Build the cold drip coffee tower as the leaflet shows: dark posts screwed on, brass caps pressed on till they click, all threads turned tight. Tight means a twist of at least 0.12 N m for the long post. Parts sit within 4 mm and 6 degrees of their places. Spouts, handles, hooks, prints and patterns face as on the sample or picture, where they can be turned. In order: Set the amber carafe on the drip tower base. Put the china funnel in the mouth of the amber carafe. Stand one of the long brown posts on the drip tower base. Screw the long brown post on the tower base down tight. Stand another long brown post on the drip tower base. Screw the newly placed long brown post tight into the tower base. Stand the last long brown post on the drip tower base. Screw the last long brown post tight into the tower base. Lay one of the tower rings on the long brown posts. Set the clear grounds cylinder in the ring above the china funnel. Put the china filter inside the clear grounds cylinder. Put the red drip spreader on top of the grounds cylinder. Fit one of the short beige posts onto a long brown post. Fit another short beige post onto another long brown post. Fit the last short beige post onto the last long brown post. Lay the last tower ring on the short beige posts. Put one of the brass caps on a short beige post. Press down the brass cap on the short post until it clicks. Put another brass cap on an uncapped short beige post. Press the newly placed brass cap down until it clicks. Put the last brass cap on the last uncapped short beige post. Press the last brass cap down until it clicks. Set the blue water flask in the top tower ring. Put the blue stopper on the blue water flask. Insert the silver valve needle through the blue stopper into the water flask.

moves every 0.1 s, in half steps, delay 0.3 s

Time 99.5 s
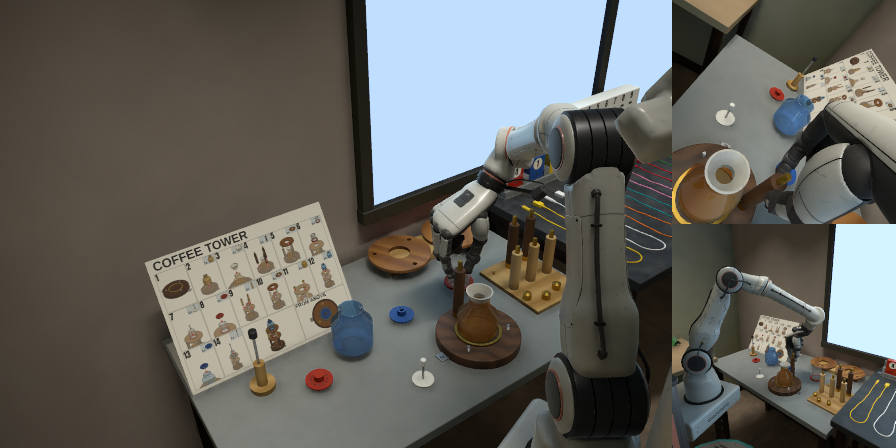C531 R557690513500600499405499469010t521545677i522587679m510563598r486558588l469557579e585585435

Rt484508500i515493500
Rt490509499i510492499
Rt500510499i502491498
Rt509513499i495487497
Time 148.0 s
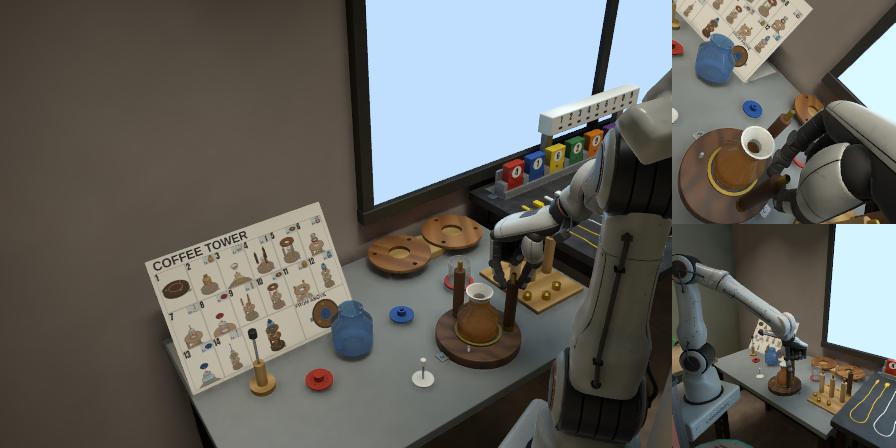C531 R583691500499600500426499567001t511549677i534580679m510563598r486559589l469557580e584576397

Rt511515495i497485494
Ri499485495
Rt503498500i499503500
Rt501495500i500506500
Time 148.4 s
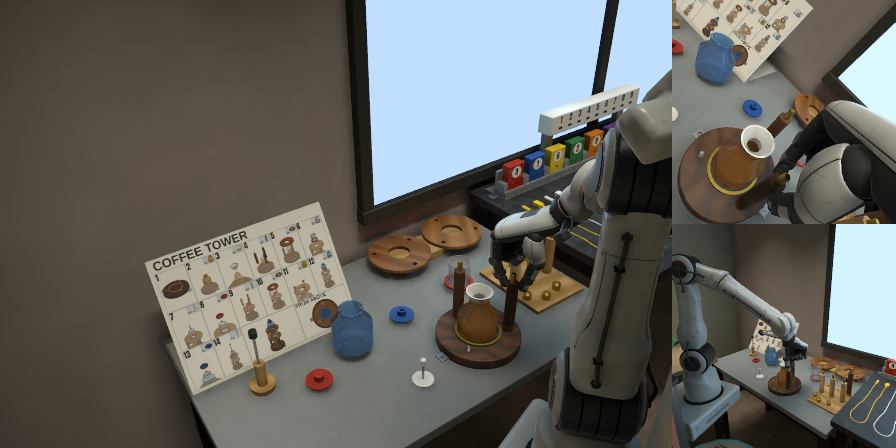C531 R584691500499600500426499567007t518545677i525583678m510563598r486559589l469557580e584576397

Rt499495500i501505500
Rt493498500i506502500
Rt486503500i512497500
Rt484508500i515493500
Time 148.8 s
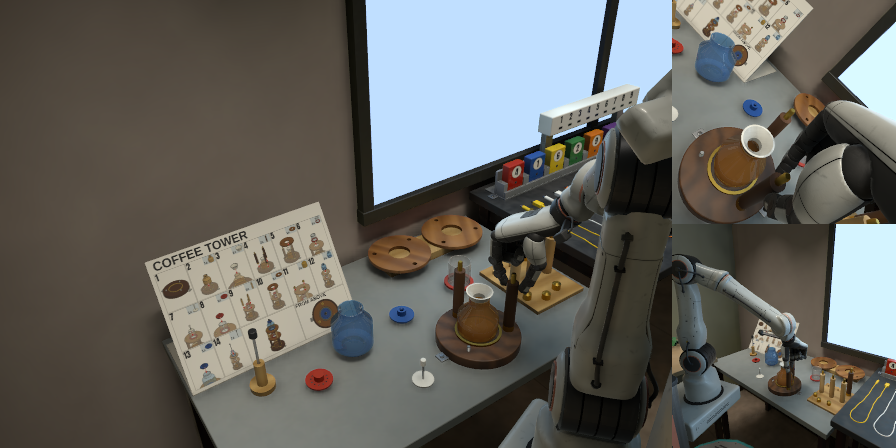C531 R584691500499600500426499567013t522541677i523587678m510563598r486559589l469557580e584576397

Rt489509500i511492500
Rt499510499i503491499
Rt508513499i495487497
Rt512514498i492485495
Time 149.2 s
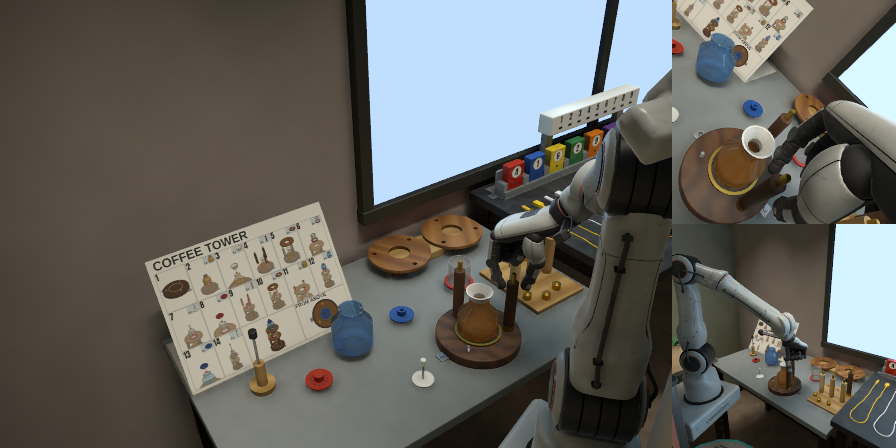C531 R583691500499600500426499567008t506544677i538583678m510563598r486559589l469557580e584576397

Rt512508499i493488496
hold
Rt513508498i494488495
Rt513510497i493488494
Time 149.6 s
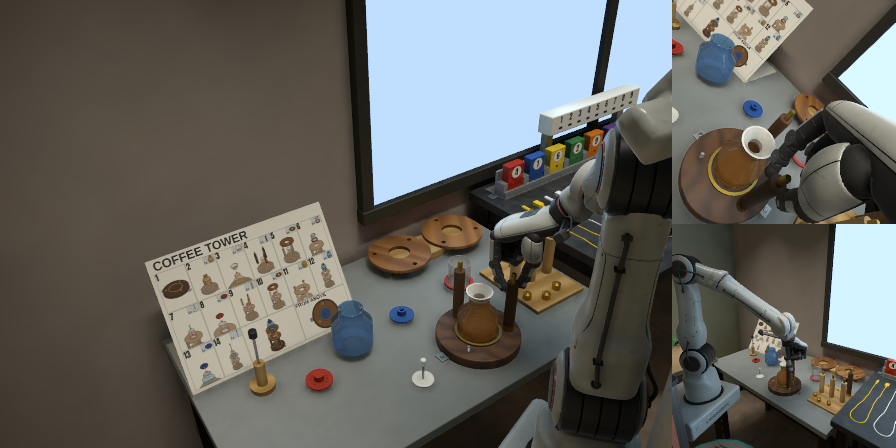C531 R583691500499600500426499567000t507552677i537578678m510563598r486559589l469557580e584576397

Rt514511496i493488494
Rt514512496i494487494
Rt513513495i495486494
Rt512515495i496485494
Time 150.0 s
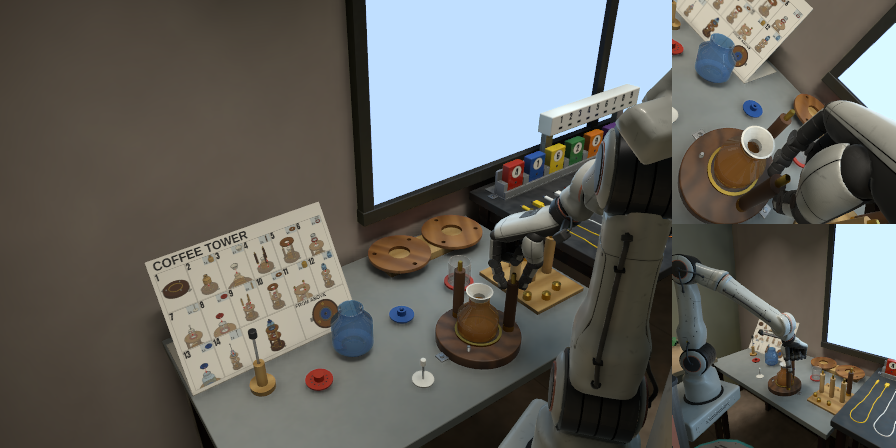C531 R583691500499600500426499567003t512548677i533581678m510563598r486559589l469557580e584576397

Ri497485495
Rt503499500i497502500
R497498497t502496500i499505500
Rt501496500i500505500
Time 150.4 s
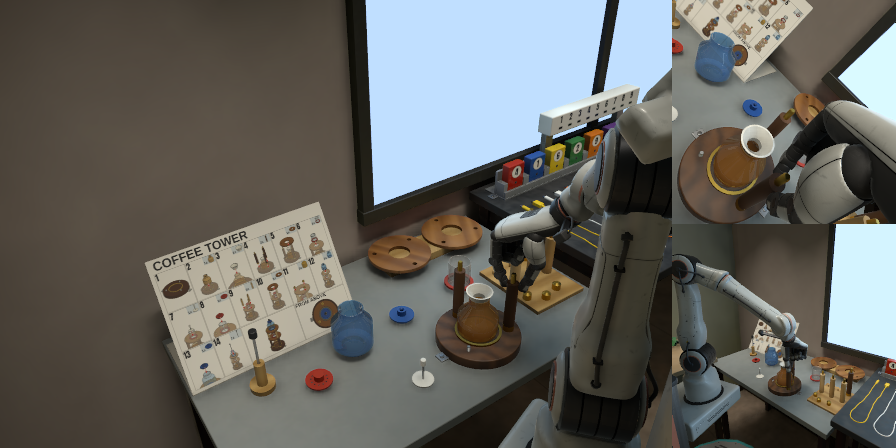C531 R584691500499600500426499567008t520544677i525583678m510563598r486559589l469557580e584576397

Rt496498500i504503500
Rt489501500i510499500
Rt484506500i514495500
Rt486508500i513492500
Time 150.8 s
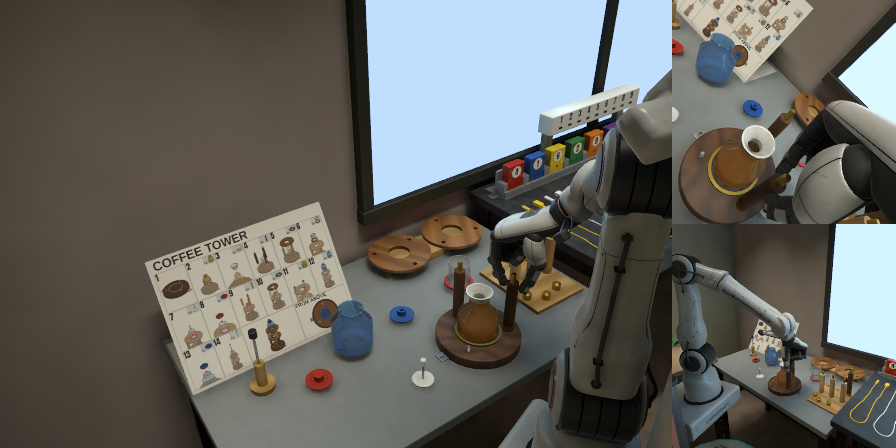C531 R583691500499600500426499567014t522540677i523587678m510563598r486559589l469557580e584576397

Rt494509499i506492499
Rt505512499i498489498
Rt511514498i493485496
Rt513509499i493487496
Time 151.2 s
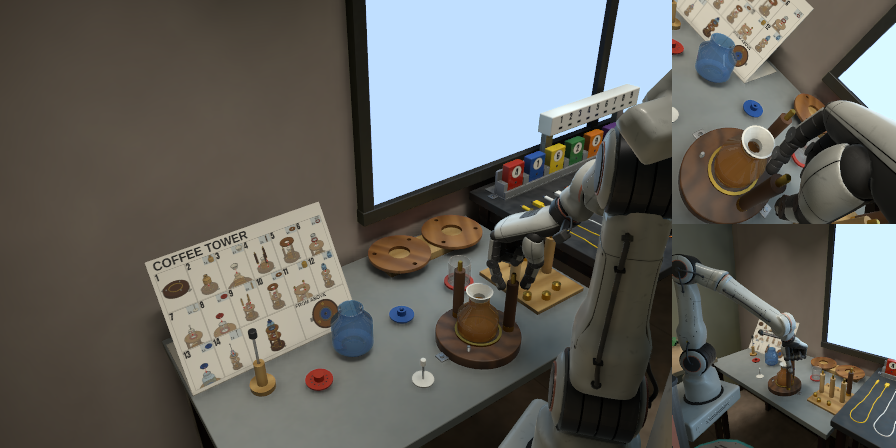C531 R583691500499600500426499567005t504546677i539582678m510563598r486559589l469557580e584576397

hold
Rt513508498i494489495
Rt512509498i493488495
Rt513510497i493488494
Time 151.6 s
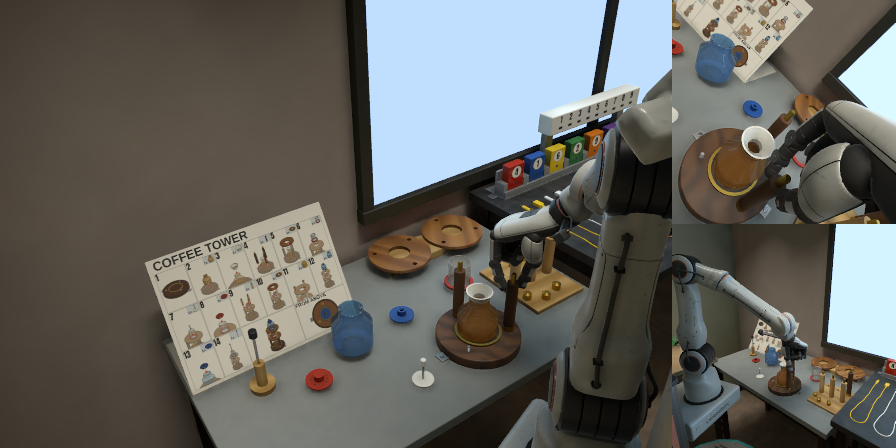C531 R583691500499600500426499567000t508551677i537578678m510563598r486559589l469557580e584576397

Rt513512496i493487494
Rt513513495i494487494
Rt513515495i495486494
Ri497485494
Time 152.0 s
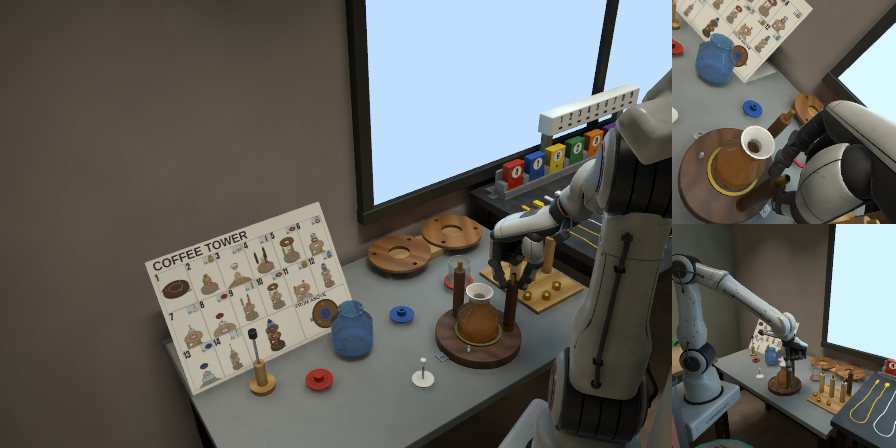C531 R583691500499600500426499567004t513547677i532581678m510563598r486559589l469557580e584576397

Rt504500500i497501500
Rt502497500i499504500
Rt502495500i500506500
Rt499497500i502504500
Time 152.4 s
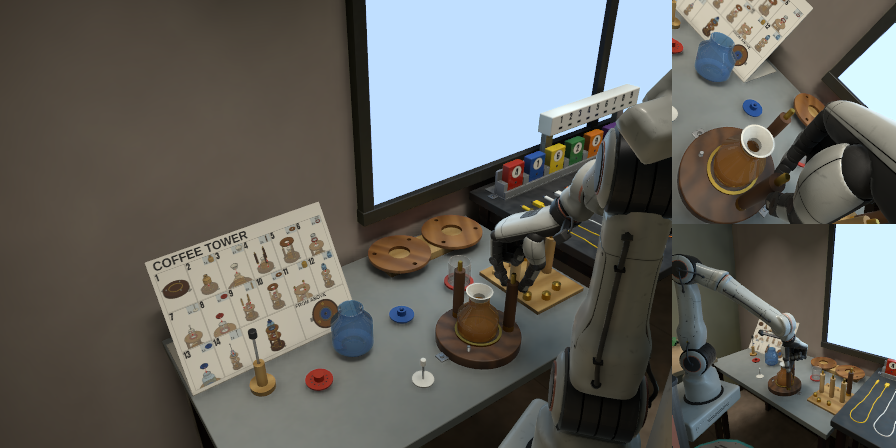C531 R584691500499600500426499567008t520544677i523583678m510563598r486559589l469557580e584576397

Rt492500499i508501500
Rt485504499i513496500
Rt484508500i514492500
Rt491509500i509492500
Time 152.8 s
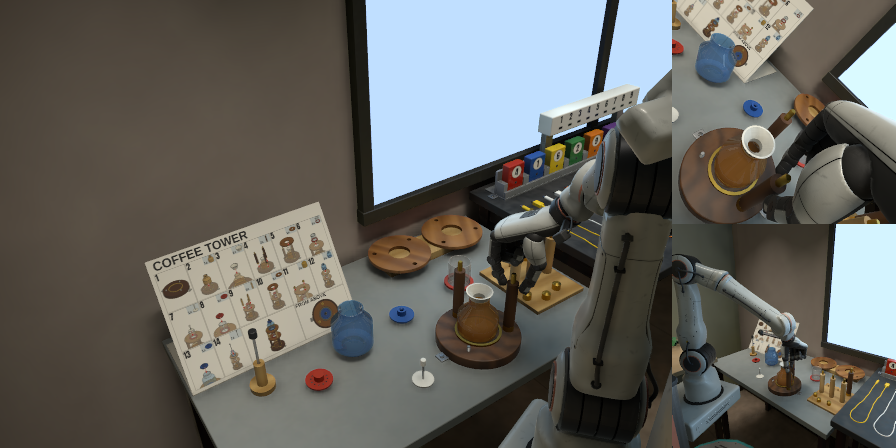C531 R583691500499600500426499567015t520540677i524588678m510563598r486559589l469557580e584576397

Rt501511500i501490499
Rt509513498i494487496
Rt512514498i492485495
Rt512508499i493488496
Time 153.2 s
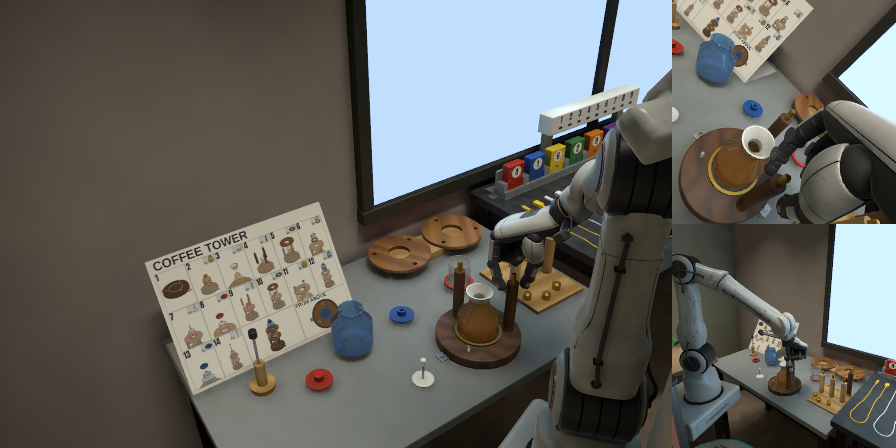C531 R583691500499600500426499567002t504548676i540580678m510563598r486559589l469557580e584576397

Rt513507499
Rt513508498i494488495
Rt513509497i494488494
Rt513510497i493488494
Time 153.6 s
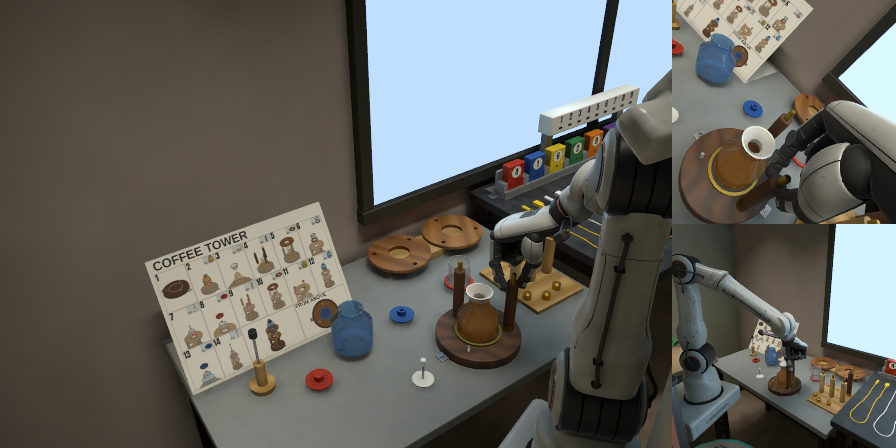C531 R583691500499600500426499567000t508551677i536579679m510563598r486559589l469557580e584576397

Rt513512496i493487494
Rt513513495i494486494
Rt512515495
Rt511516495i499485495
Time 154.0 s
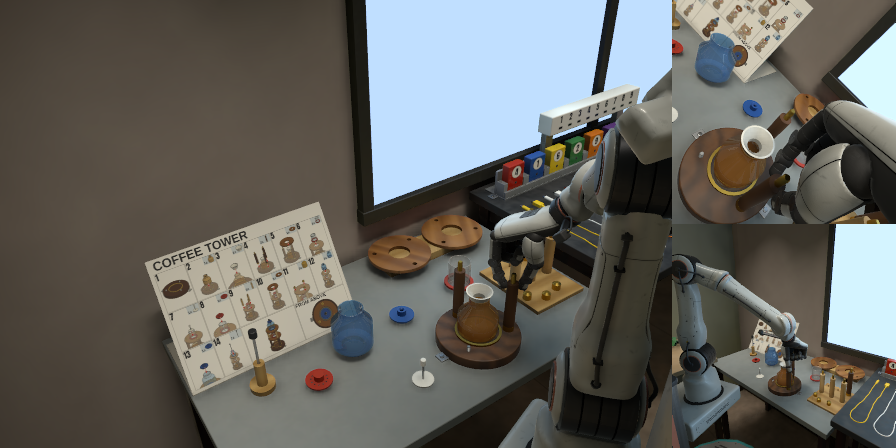C531 R583691500499600500426499567005t514547677i530582678m510563598r486559589l469557580e584576397

Rt504498500i498502500
Rt502495500i499506500
Rt501495500i501506500
Rt495498500i505503500
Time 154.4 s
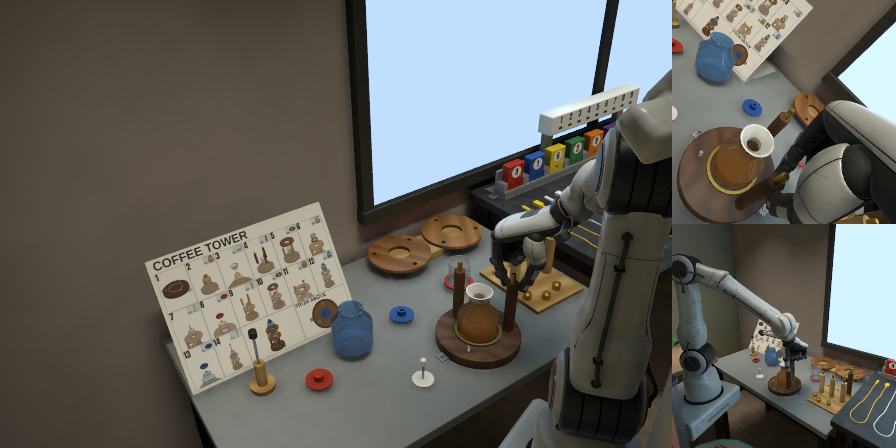C531 R584691500499600500426499567007t520544677i523583678m510563598r486559589l469557580e584576397

Rt488502500i511498500
Rt484507500i515494500
Rt487508500i512492500
Rt496510499i504491499
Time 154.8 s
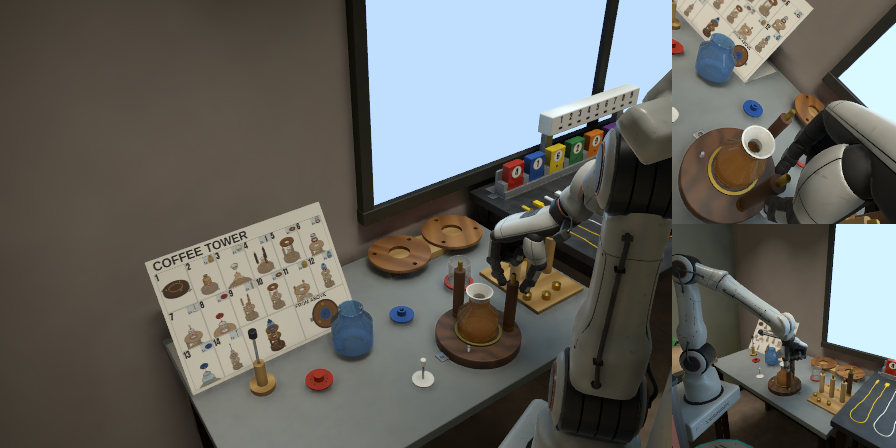C531 R583691500499600500426499567015t518540677i526588678m510563598r486559589l469557580e584576397

Rt506512499i496488497
Rt512515498i493485495
Rt513508499i493488496
hold
